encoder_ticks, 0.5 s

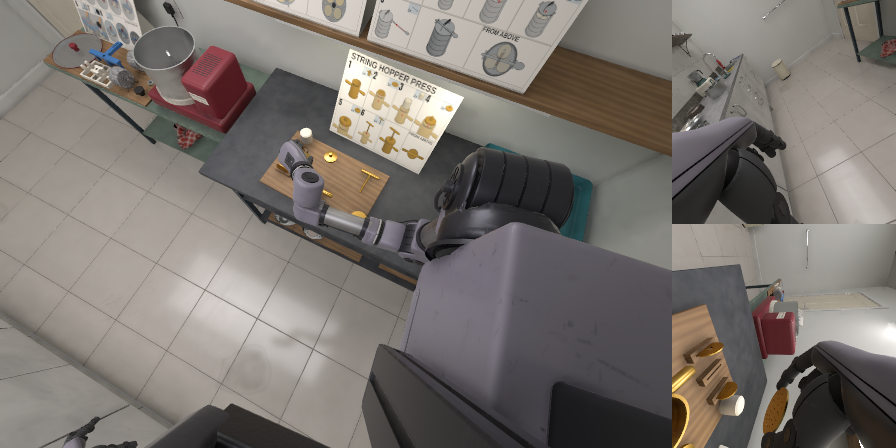R joints -6 6 99 -52 -57 12, 442 -445 206, -2 -77 -63, 98 -14 15, 31, tips 14 14 124, 23 76 126, 5 45 63, -12 42 56, -28 40 51. L joints 21 20 75 22 -60 -6, 593 425 151, 0 0 -100, -100 0 0, 96, tips 15 12 123, 26 -105 124, 5 -106 125, -16 -106 122, -40 -102 103. Torso joints 607. Base. Camera 178 -49 892, 11 -29 -95, -94 -34 0
1975,2115,3180,1454,1398,2185,31,14,14,124,23,76,126,5,45,63,-12,42,56,-28,40,51,2289,2276,2905,2301,1360,1983,96,15,12,123,26,-105,124,5,-106,125,-16,-106,122,-40,-102,103,607,0,0,2048

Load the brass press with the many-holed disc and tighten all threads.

1912,2061,2920,873,1429,2517,16,16,23,123,22,67,124,5,45,63,-12,42,56,-27,39,51,2289,2275,2904,2301,1360,1983,96,15,12,123,26,-105,124,5,-106,125,-16,-106,122,-40,-102,103,607,0,0,2048
